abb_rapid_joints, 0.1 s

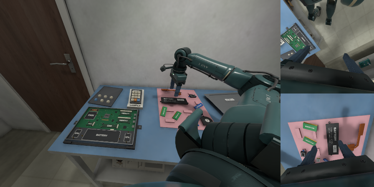R joints 139 94 -128 98 -91 101 -49, 350 -534 117, 0 1 -100, 80 -60 -1, 70. L joints 158 36 -112 99 145 -104 59, 316 157 402, 0 0 -100, 0 100 0, 110. Torso joints 329. Base. Head -40 36. Camera 97 -56 453, 62 -52 -58, -64 -77 0
T_ROB_R: MoveAbsJ [138.7,94.3,-128.1,97.9,-91.2,100.8,-48.7], vmax, fine, tool0;
T_ROB_R: g_MoveTo 70.0;
T_ROB_L: MoveAbsJ [157.6,36.2,-112.3,99.0,144.8,-103.7,58.7], vmax, fine, tool0;
T_ROB_L: g_MoveTo 110.0;
Set_torso [328.6];
Set_base [0.0,0.0,0.0];
Set_head [-39.9,35.5];

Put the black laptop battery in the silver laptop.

T_ROB_R: MoveAbsJ [128.3,95.5,-125.1,94.6,-93.2,92.9,-46.4], vmax, fine, tool0;
T_ROB_L: MoveAbsJ [157.5,36.4,-112.4,99.5,144.7,-103.5,58.8], vmax, fine, tool0;
Set_torso [330.6];
